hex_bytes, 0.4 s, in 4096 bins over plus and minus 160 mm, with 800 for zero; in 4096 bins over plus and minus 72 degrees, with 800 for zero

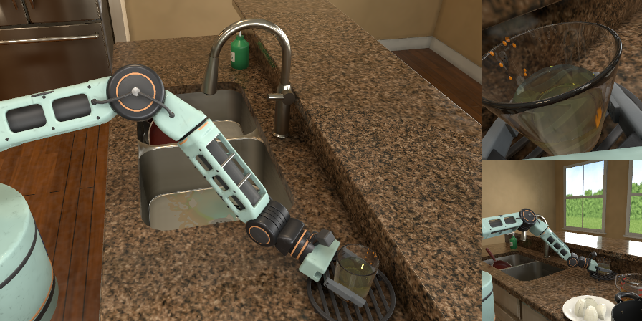R 256 715 539, 83 26 -49, -50 0 -86, 74. Camera 764, 1 60 80, 100 -1 0

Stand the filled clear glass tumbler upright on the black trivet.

7EB8028058008008004CD
